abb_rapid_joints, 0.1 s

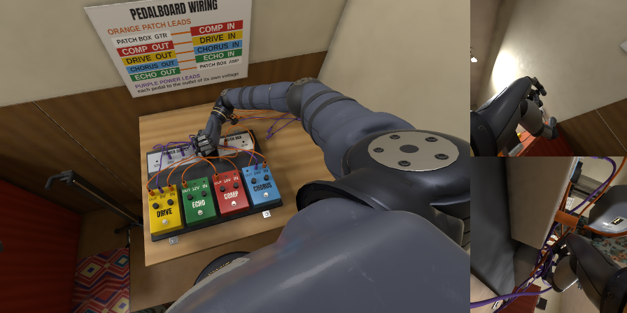R joints 58 35 -92 47 -24 89 -20, 513 -154 79, 25 90 -35, -96 27 1, 0, tips 16 36 106, 18 56 109, 7 45 63, -10 44 55, -22 42 51. L joints -1 64 -13 139 152 49 -98, 520 285 368, 86 0 -50, -50 0 -86, 33, tips 15 -13 110, 15 -80 110, 7 -43 74, -10 -40 66, -21 -39 60. Torso joints 796. Base. Head -36 58. Camera 105 -40 672, 43 -31 -85, -59 -81 0
T_ROB_R: MoveAbsJ [58.4,35.1,-92.2,47.1,-23.9,89.0,-20.3], vmax, fine, tool0;
T_ROB_R: g_MoveTo 0.0;
T_ROB_R: Set_thumb [16.4,36.3,106.2];
T_ROB_R: Set_index [18.4,55.7,108.6];
T_ROB_R: Set_middle [6.5,45.2,62.7];
T_ROB_R: Set_ring [-9.7,43.6,55.5];
T_ROB_R: Set_little [-22.1,41.6,50.9];
T_ROB_L: MoveAbsJ [-1.4,64.5,-12.9,139.2,152.5,48.7,-97.7], vmax, fine, tool0;
T_ROB_L: g_MoveTo 33.4;
T_ROB_L: Set_thumb [14.9,-13.2,109.7];
T_ROB_L: Set_index [15.2,-80.1,110.4];
T_ROB_L: Set_middle [6.6,-43.1,74.0];
T_ROB_L: Set_ring [-9.9,-40.3,66.2];
T_ROB_L: Set_little [-21.5,-38.9,59.7];
Set_torso [795.5];
Set_base [0.0,0.0,0.0];
Set_head [-36.1,58.2];

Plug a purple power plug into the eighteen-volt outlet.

T_ROB_R: MoveAbsJ [58.3,35.0,-92.2,46.8,-23.9,89.0,-20.4], vmax, fine, tool0;
T_ROB_R: g_MoveTo 0.4;
T_ROB_R: Set_thumb [19.4,54.3,95.2];
T_ROB_R: Set_index [22.4,37.7,96.6];
T_ROB_R: Set_middle [6.5,45.2,62.8];
T_ROB_R: Set_ring [-9.8,43.7,55.3];
T_ROB_R: Set_little [-21.7,41.5,51.2];
T_ROB_L: MoveAbsJ [-1.2,64.4,-13.1,139.1,152.6,48.8,-97.8], vmax, fine, tool0;
T_ROB_L: g_MoveTo 34.0;
T_ROB_L: Set_thumb [15.0,-13.3,109.8];
T_ROB_L: Set_index [14.7,-80.7,110.2];
T_ROB_L: Set_middle [6.6,-43.1,74.1];
T_ROB_L: Set_ring [-10.0,-40.2,65.7];
T_ROB_L: Set_little [-21.4,-39.1,59.8];
Set_head [-36.0,58.1];
